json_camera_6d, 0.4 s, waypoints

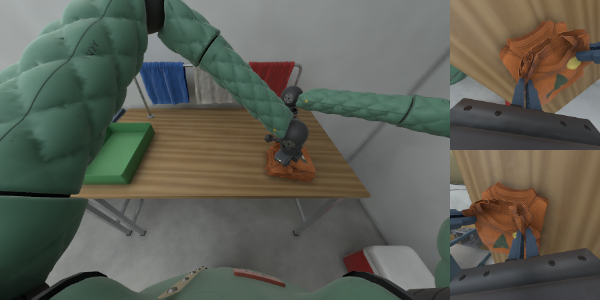R 297 -45 740, 6 88 48, -15 -47 87, 6. L 267 54 649, 24 51 83, 73 -66 19, 5. Base. Head 0 46. Camera 610, 0 -69 -73
{"right": {"position": [0.297, -0.045, 0.740], "rotation": [-0.986, 0.126, -0.106, -0.153, -0.466, 0.872], "gripper": 0.006}, "left": {"position": [0.267, 0.054, 0.649], "rotation": [-0.643, -0.554, 0.528, 0.726, -0.661, 0.190], "gripper": 0.005}, "base": [0.000, 0.000, 0.000], "head": [0.000, 0.803]}

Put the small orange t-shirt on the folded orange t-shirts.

{"right": {"position": [0.286, -0.031, 0.762], "rotation": [-0.985, 0.132, -0.112, -0.161, -0.472, 0.867], "gripper": 0.004}, "left": {"position": [0.256, 0.068, 0.671], "rotation": [-0.645, -0.554, 0.527, 0.725, -0.662, 0.192], "gripper": 0.003}, "base": [0.000, 0.000, 0.000], "head": [0.000, 0.802]}
